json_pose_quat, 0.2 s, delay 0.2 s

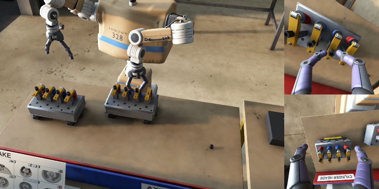R 324 -307 298, 0 0 -100, 0 100 0, 126, tips 0 -74 146, 0 74 147. L 323 132 184, 0 0 -100, -57 82 0, 24, tips 0 21 146, 0 -20 146. Base. Camera 1322 510 1142, -69 -24 -68, -34 94 1
{"right": {"position": [0.324, -0.307, 0.298], "rotation": [0.001, 0.000, -1.000, 0.000], "gripper": 0.126, "thumb": [0.000, -0.074, 0.146], "index": [0.000, 0.074, 0.147]}, "left": {"position": [0.323, 0.132, 0.184], "rotation": [0.001, 0.298, -0.955, -0.001], "gripper": 0.024, "thumb": [0.000, 0.021, 0.146], "index": [0.000, -0.020, 0.146]}, "base": [0.000, 0.000, 0.000]}

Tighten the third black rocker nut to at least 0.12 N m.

{"right": {"rotation": [0.001, 0.000, -1.000, 0.001]}, "left": {"rotation": [0.001, 0.296, -0.955, -0.001], "gripper": 0.007, "thumb": [0.000, 0.011, 0.146], "index": [0.000, -0.012, 0.146]}}
